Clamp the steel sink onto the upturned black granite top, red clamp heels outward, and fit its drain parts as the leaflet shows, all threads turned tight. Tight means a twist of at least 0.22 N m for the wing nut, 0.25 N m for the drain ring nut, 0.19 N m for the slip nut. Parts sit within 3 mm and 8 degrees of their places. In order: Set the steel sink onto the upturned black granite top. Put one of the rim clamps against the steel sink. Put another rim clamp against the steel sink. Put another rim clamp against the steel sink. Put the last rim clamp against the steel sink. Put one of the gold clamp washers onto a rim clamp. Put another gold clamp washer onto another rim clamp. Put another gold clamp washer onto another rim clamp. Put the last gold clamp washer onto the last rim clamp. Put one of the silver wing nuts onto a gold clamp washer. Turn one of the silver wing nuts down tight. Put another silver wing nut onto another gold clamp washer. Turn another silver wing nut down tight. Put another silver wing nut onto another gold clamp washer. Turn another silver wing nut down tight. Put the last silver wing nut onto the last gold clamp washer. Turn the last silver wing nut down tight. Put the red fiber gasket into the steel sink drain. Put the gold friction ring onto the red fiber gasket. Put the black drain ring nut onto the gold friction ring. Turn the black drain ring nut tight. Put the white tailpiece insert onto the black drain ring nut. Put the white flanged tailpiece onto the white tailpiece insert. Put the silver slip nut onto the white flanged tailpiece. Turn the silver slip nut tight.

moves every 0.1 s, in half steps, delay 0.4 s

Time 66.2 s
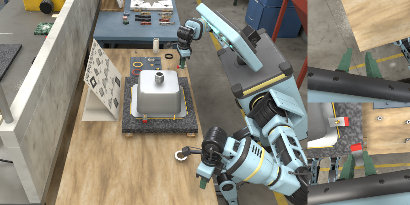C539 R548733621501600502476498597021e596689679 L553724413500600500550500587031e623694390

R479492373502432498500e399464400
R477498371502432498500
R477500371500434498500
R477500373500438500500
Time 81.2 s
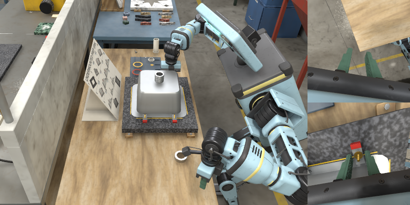C539 R531754609501600495600499503029e579688672 L553725413500600500550500587031e623694390

R425510583504540500500e494500497
R423528587506544499500e487500493
R423540587506544499500e477506488
R430552578504538500500e471512484
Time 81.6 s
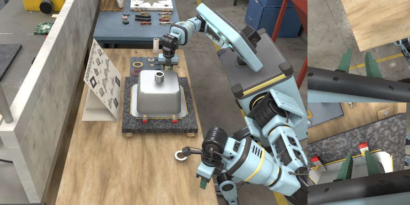C539 R527745614500600495600500496029e581686672 L553725413500600500550500587031e623694390

R441558565502526500500
R456554548502516500500
R473540530
R487522515
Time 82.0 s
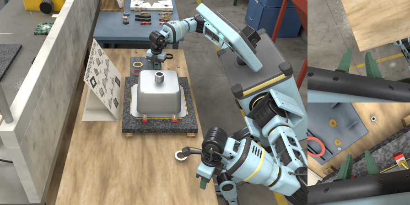C539 R508752634500600498592499462029e578687671 L553725413500600500550500587031e623695390

R494508504
R498502500
hold
hold
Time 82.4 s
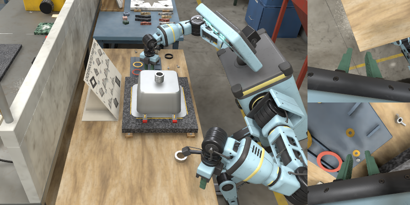C539 R500762644501600499588499453029e572690668 L553725413500600500550500587031e623695390

R500502500
R500506498
R498508498
R498508498
R498508498
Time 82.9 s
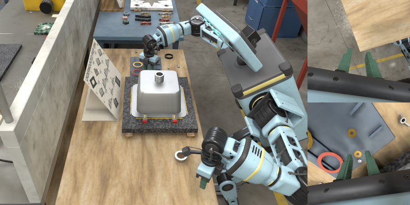C539 R500762644500600499588499453029e572690667 L553725413500600500550500587031e623695390

R498508498502500502500
R498508498
R498508498
R498508498
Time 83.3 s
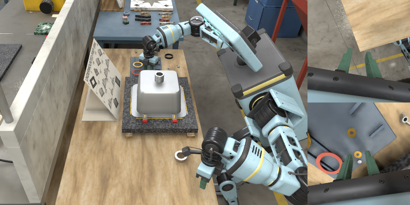C539 R499764643500600499588499453029e571691667 L553725413500600500550500587031e623695390

R498508500
R500508500
R500510500
R500510500
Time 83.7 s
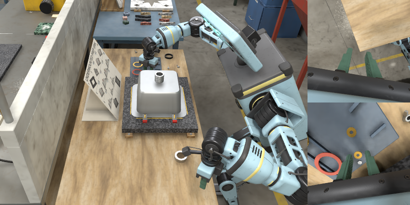C539 R499766643500600500588501453029e571691667 L553725413500600500550500587031e623695390

R500510500
R500500500
hold
hold
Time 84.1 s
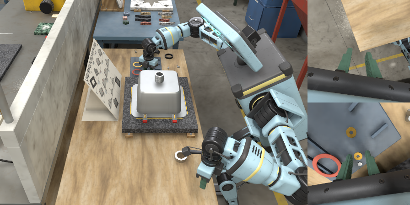C539 R499768643500600500588501453029e570692666 L553725413500600500550500587031e623695390

hold
hold
hold
hold
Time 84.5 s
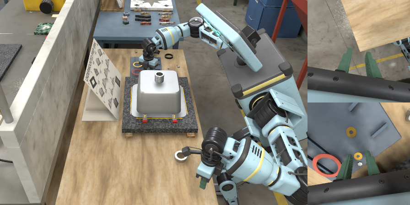C539 R499768643500600500588500453029e570692666 L553725413500600500550500587031e623695390

R500502502500500500471
hold
hold
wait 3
R500488500
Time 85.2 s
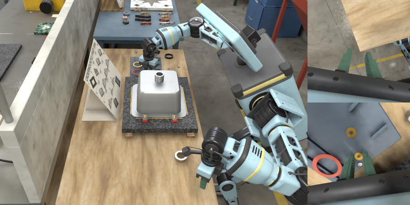C539 R499768643500600500588500453019e570692666 L553725413500600500550500587031e623695390

R500472496
R496456480500494500500
R492446458498482500500
R488436431496468500500
R486430409496456500500
R483436395494448501500e465470465
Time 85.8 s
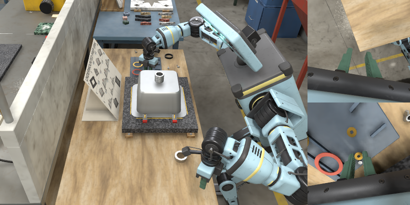C539 R499765643500600500588501453019e571691667 L553725413500600500550500587031e623695390

R483450397494450501500e458472457
R487466415496464500500
R491480437498480500500
R495502466498492500500
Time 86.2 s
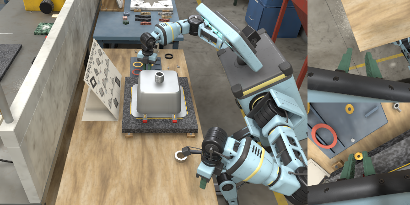C539 R497751629499600498596500474019e567687663 L553725413500600500550500587031e623695390

R499518490
R500516500
R500506502500500500500
hold
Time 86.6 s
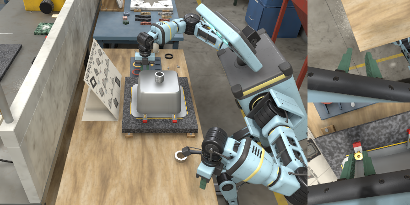C539 R494743610500600495600500502019e559682655 L553725413500600500550500587031e623695390

hold
R500502500
R498506500
R498510498
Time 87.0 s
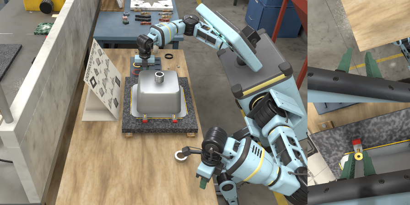C539 R494746609500600495600500503019e558683654 L553725413500600500550500587031e623695390

R498510498
R500508498
R500508500
R500510500
R500510500
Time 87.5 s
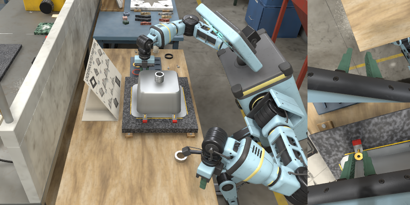C539 R493747608500600495600500502019e558684654 L553725413500600500550500587031e623695390

R500508500
R500508500
R500510500
R500510500
